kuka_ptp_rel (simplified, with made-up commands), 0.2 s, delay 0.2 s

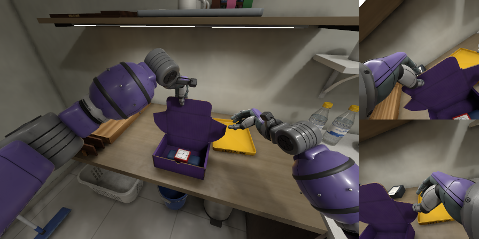R joints 28 39 -7 115 32 -55 70, 549 -228 205, 51 60 -62, 84 -52 18, 30, tips 15 24 124, 21 69 125, 4 69 125, -13 70 122. L joints 87 15 -62 80 41 -71 39, 616 -36 268, 23 -8 -97, -92 32 -24, 3, tips 15 -38 125, 21 -56 125, 4 -56 125, -13 -54 122. Torso joints 528. Base. Camera 106 -3 531, 82 -3 -57, -4 -100 0

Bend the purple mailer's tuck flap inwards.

R: PTP_REL {A1 0.02, A2 0.02, A3 0.01, A4 -0.11, A5 0.09, A6 0.07, A7 -0.06}
R: GRIP(30.2)
L: PTP_REL {A1 -4.16, A2 3.72, A3 -0.13, A4 8.33, A5 -8.06, A6 3.29, A7 5.30}
L: GRIP(0.0)
L: SET_thumb({thumb_x 0.5, thumb_y -10.9, thumb_z -1.6})
L: SET_index({index_x 0.0, index_y 0.1, index_z -0.7})
L: SET_middle({middle_x 0.0, middle_y -1.3, middle_z -0.6})
L: SET_ring({ring_x 0.7, ring_y 3.5, ring_z 0.4})
